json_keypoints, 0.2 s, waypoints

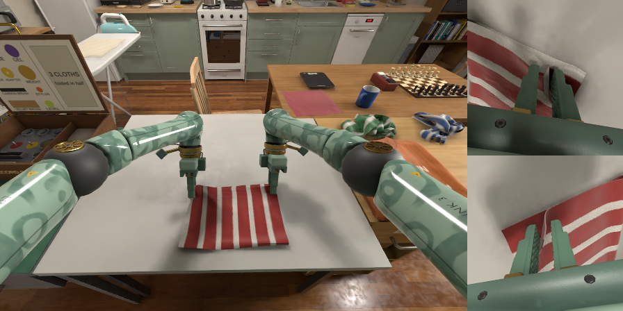R 529 -126 786, -52 2 -85, -85 -6 52, 16. L 513 134 788, -52 2 -85, 85 7 -52, 16. Base. Head 0 46. Camera 176 0 1305, 70 0 -72, 0 -100 0
{"right": {"points": [591.7, -127.9, 888.4, 544.0, -124.7, 776.9, 513.5, -126.7, 795.6]}, "left": {"points": [575.6, 131.5, 890.2, 528.1, 134.9, 778.6, 497.5, 132.5, 797.4]}, "base": [0.0, 0.0, 0.000], "head": [0.002, 0.800]}

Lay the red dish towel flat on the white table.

{"right": {"points": [591.8, -127.9, 888.3, 543.9, -124.7, 776.9, 513.4, -126.7, 795.7]}, "left": {"points": [575.3, 131.6, 889.6, 527.6, 134.9, 778.0, 497.1, 132.5, 796.8]}, "base": [0.0, 0.1, 0.000]}
